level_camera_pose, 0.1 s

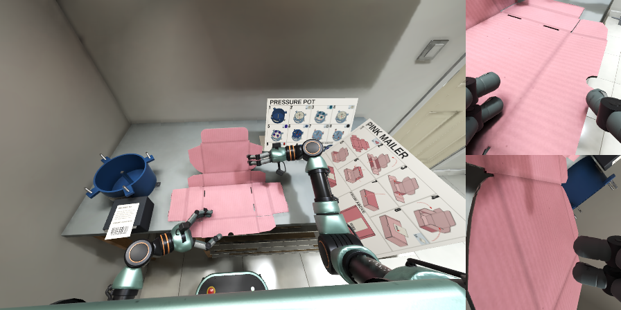R 64 482 418, -94 31 13, -29 -56 -77, 45, tips 0 -32 130, 12 30 130, -12 30 131. L -74 598 191, 82 36 45, 47 4 -88, 72, tips 0 46 145, 12 -44 146, -12 -43 147. Base. Head -3 48. Camera 1422, 0 74 67, 100 0 0
R516620354406531513471444423045t500500500i500500500m500500500 L482649298582536545547504412072t500500500i500500500m500500500 B500500500 E500500

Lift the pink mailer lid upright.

R518617344404528505481449416042t500502499 L482652298582537544547500412074t500500499m500494501
